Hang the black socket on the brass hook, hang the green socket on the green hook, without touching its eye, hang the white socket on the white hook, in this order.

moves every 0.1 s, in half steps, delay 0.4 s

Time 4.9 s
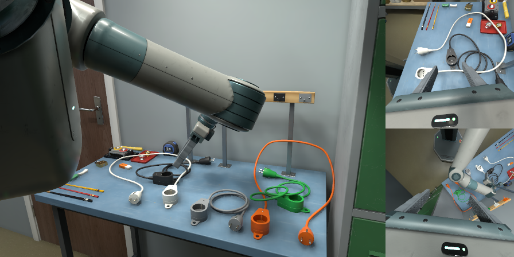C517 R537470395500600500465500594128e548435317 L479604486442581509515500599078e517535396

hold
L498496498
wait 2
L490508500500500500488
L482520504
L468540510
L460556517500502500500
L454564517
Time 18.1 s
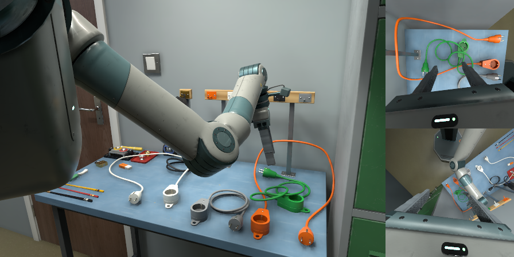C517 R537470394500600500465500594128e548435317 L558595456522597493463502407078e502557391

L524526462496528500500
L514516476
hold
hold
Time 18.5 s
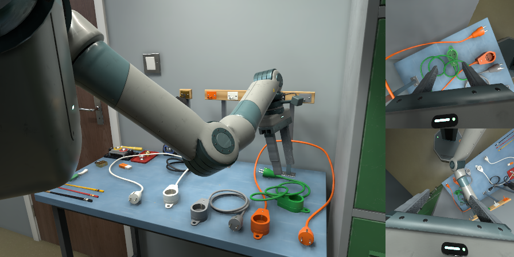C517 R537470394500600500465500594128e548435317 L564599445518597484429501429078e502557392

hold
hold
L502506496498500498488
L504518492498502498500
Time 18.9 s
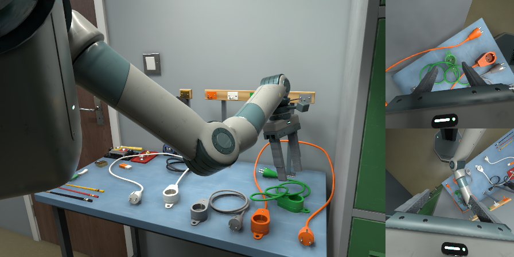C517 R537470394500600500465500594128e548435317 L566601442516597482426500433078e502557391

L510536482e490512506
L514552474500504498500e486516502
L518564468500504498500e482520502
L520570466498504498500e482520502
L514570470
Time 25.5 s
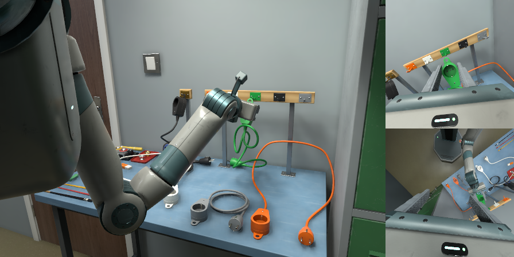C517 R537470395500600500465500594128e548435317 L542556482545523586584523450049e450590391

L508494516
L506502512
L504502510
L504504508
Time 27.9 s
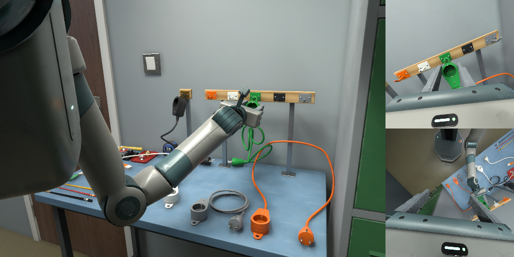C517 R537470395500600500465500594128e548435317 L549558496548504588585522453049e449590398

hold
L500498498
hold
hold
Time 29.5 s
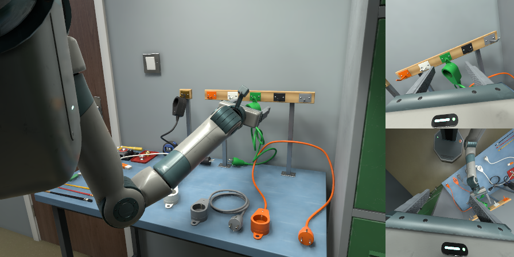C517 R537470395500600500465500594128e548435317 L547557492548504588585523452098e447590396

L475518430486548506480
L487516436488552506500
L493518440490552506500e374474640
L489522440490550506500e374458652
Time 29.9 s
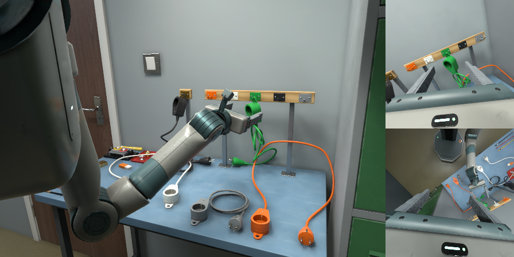C517 R537470394500600500465500594128e548435317 L537559477558509581578521441098e429593392

L481528440490546506500e372438664
L469542438490544506500e366418666
L451564433488542506500e360406642
L433588433484534506500e363420582
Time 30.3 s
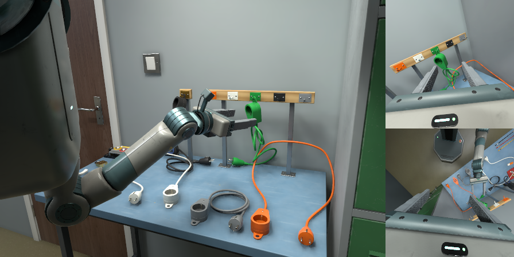C517 R537470395500600500465500594128e548435317 L535562468577515562559519421078e409591411

L415604443482514504500e378456494
L405608457478492504500e403492415
L402600473474472506500e432518367
L404584485472460508500e460528350
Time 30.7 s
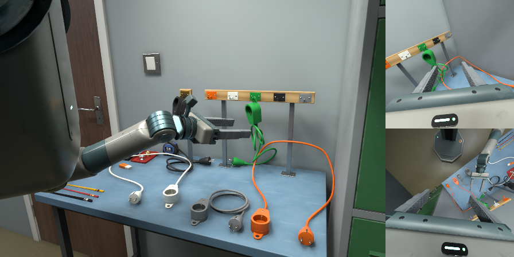C517 R537470395500600500465500594128e548435317 L529571458588521542539515409078e387578432

L410568493470454512500e484532356
L416556497470452514500e504530370
L422546499468450516500e521528386
L426540499468452516500e535526402
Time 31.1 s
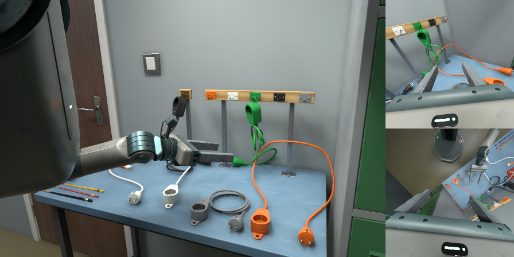C517 R537470394500600500465500594128e548435317 L514588453584529546547504412078e373579416

L428534497468452518500
L430530495466454518500
L430526493466454520500
L430524493466456520500
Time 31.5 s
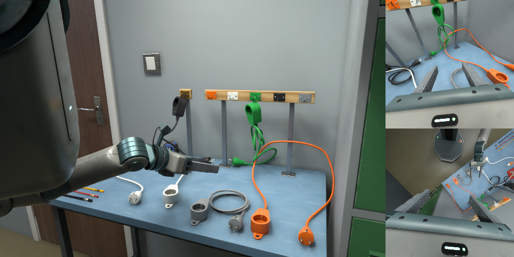C517 R537470395500600500465500594128e548435317 L501596453567545560568495427078e374583396

L432524493466456522500
L432524491466458522500
L434524489464458522500
L436524491466460522500
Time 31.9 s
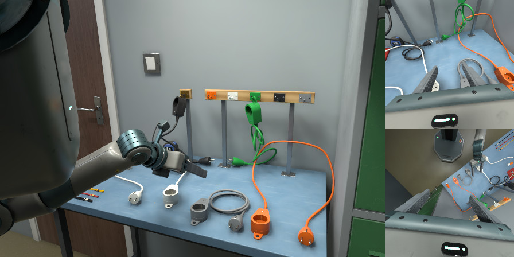C517 R537470395500600500465500594128e548435317 L490601453546562564585491448078e382586385

L442522493468464520500
L452520497474470518500e582516483
L466516498480478514500e572512479
L480512500486484510500e558508479
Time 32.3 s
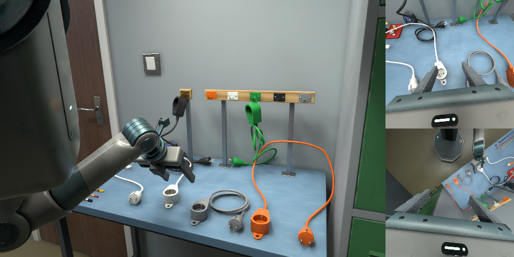C517 R537470395500600500465500594128e548435317 L479605451523578559595494470078e394590379

Le536504488
hold
L496500498
hold
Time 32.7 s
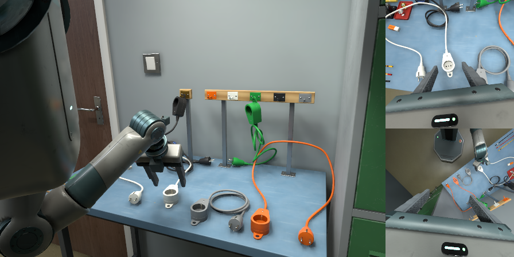C517 R537470395500600500465500594128e548435317 L473609451509586550599499484078e405592376

L498498498
L498500498500500500488
L500510502500502500500e506500484
L500524504500504500500e508498468
L498542510502506500500e498496466
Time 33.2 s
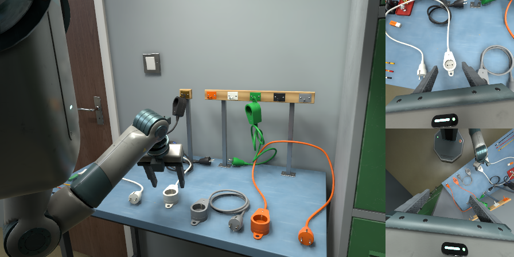C517 R537470395500600500465500594128e548435317 L473609451507587549599500486078e407592376

L498554512502506500500
L498554516502506500500
L500548518500504498500
L502534516
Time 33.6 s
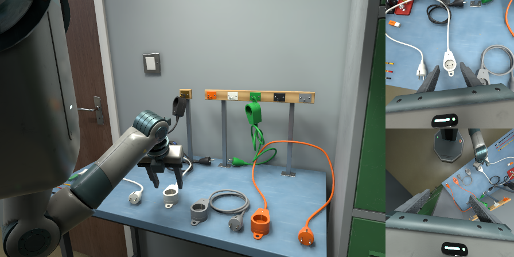C517 R537470395500600500465500594128e548435317 L473611452508587549599500484066e408592372

L502522512500500498460
L500512506500500500460
L500504502500500500460
L498500500500500500490
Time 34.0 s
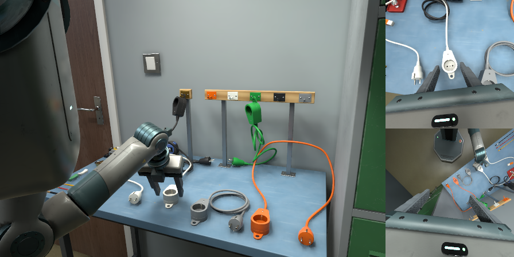C517 R537470395500600500465500594128e548435317 L473620455509587549598500482066e405591371

L498500500500500500490
L498500500500500500490
hold
hold
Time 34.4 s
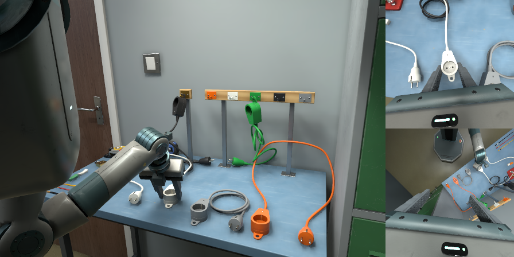C517 R537470394500600500465500594128e548435317 L473622456509587549598500482049e405591372

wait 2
L500486502
L504466506500498498500
L514432514500486492500
L524408518498472482500e586512521
L532398522496452472500e620508512
L536402524494438462500e636504508
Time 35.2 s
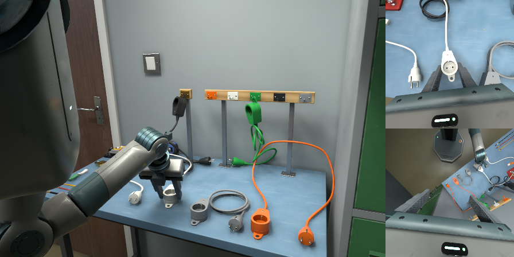C517 R537470394500600500465500594128e548435317 L473621456509587549598500482049e405591373

L540412521491428456500e628498516
L540420521491422452500e616496527
L540428521489420452500e606492531
L540434521489422450500e598488535
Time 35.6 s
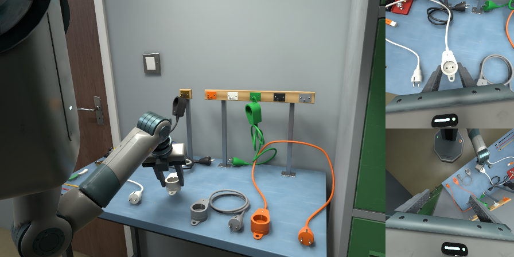C517 R537470395500600500465500594128e548435317 L478606460511586549599486503049e421593375

L542438521489422450500e592486535
L542440521489422452500e588482533
L544442521489422452500e584480537
L544446521487422452500e582476535
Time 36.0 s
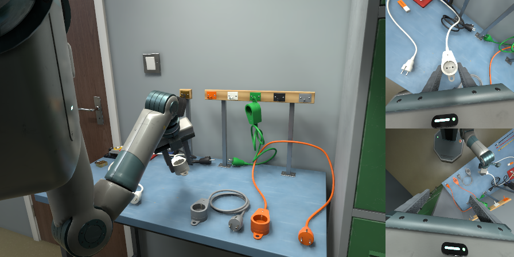C517 R537470395500600500465500594128e548435317 L484596463512586549585466539049e439592379

L544448523487422450500e578476535
L546450523487422450500e576474533
L546450525487422450500e580468525
L548450525485422450500e584462521
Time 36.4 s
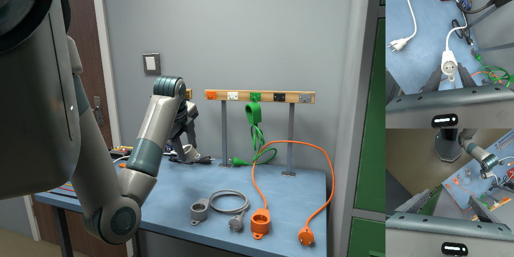C517 R537470395500600500465500594128e548435317 L491587467514586549549451572049e452589384

L550450525485422450500e594454509
L550450525485422450500e592450509
L552450527485422450500e596444503
L554448531483422450500e590442509
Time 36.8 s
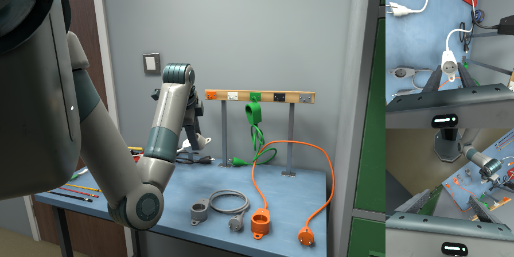C517 R537470395500600500465500594128e548435317 L499579471516585549500450587049e465585389

L558446537483422450500e594436511
L561446541483424452500e594428511
L561448545483430454500e598418505
L557448547487440460500e594414503
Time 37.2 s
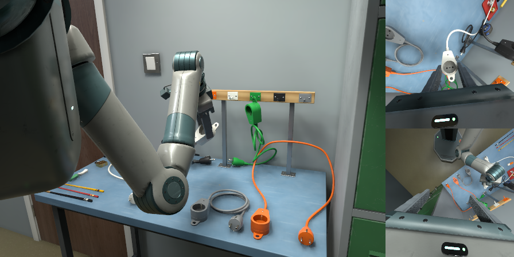C517 R537470395500600500465500594128e548435317 L507571476518585549451464580049e479577390

L547458541492458472500e580422499
L532468534e564434497
L516480522e540456497
L506488510
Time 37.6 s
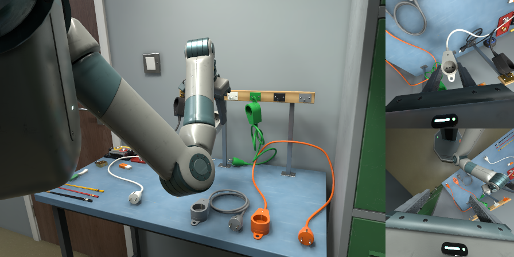C517 R537470395500600500465500594128e548435317 L517564483520585549417489554049e495564391

hold
hold
hold
L502488506498500498500
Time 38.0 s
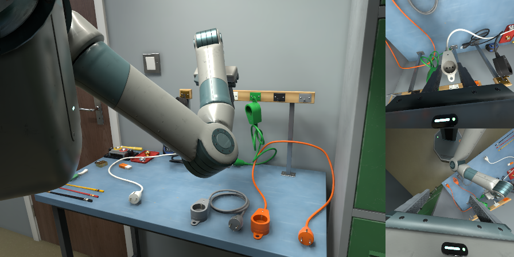C517 R537470395500600500465500594128e548435317 L522559489521584549409498542049e503556391

L504480514496498498500
L506474524494498498500e528462530
L506474526e536452522
L506482522496500498500e530458514
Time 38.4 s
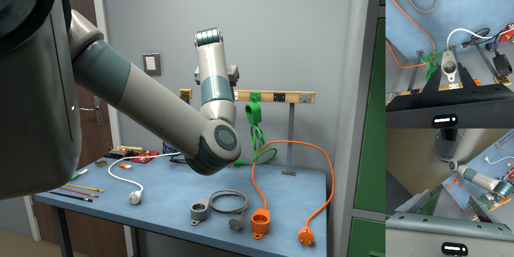C517 R537470395500600500465500594128e548435317 L522559489521584550409498542049e503556391

L506490514
L504500508
L504502508
L502504508
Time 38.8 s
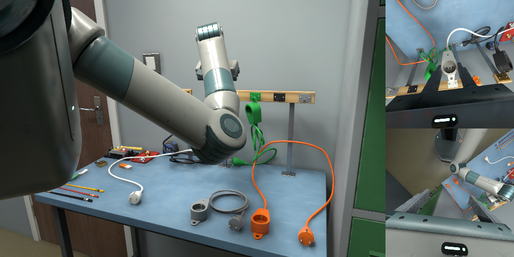C517 R537470395500600500465500594128e548435317 L524555494522585547409500542049e508550395

L504506508
L504508510506500498500
L504508512512500496500
L504510514520500490500e474538474
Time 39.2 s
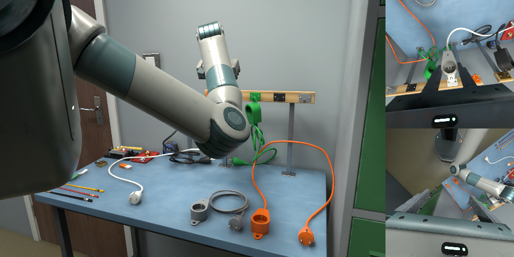C517 R537470395500600500465500594128e548435317 L525556495522586547409500542049e508548396

L506510516528498486500e456558473
L508512518534498484500e434578475
L508508522536500484500e420588483
L510506526534500484500e416584493
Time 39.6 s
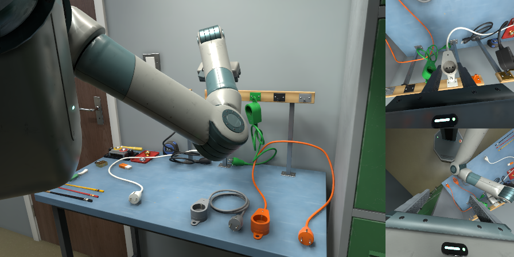C517 R537470395500600500465500594128e548435317 L526558498524583551409500542049e507551395

L512504528532502484500e426568495
L512502524524502488500e448546497
L508500518516502492500
hold
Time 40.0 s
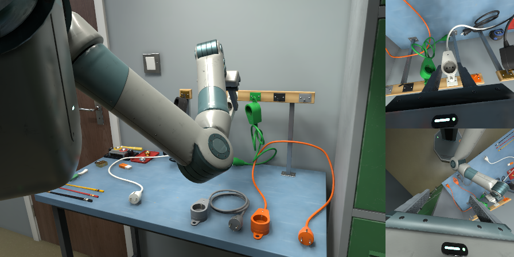C517 R537470394500600500465500594128e548435317 L527560501529570565409500541049e495564391

L500500504504500498500
L500498500
hold
hold
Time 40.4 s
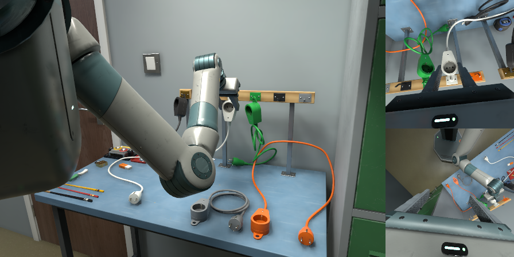C517 R537470395500600500465500594128e548435317 L529561505533561572409500542049e489570390

L498498496500500500522
hold
hold
hold
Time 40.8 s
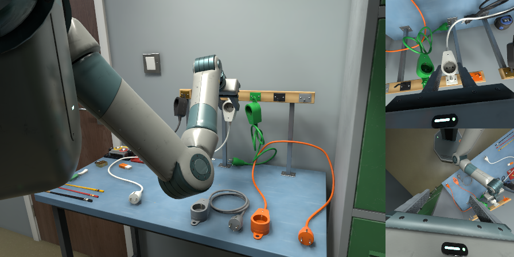C517 R537470395500600500465500594128e548435317 L529561505534560573409500542049e488570390

L498496498500500500519
L490494496
L482492494
L476490486e484512504
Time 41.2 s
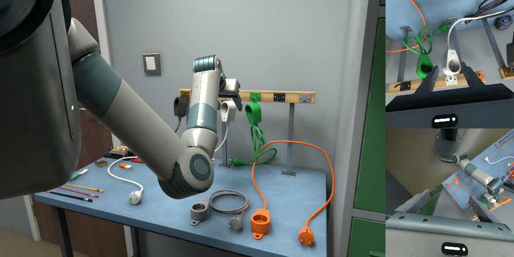C517 R537470395500600500465500594128e548435317 L529561505533560573409500542071e488570390

L474484474e478516500
L467474452e466526500
L459462431e460530497
L453450417e462528496
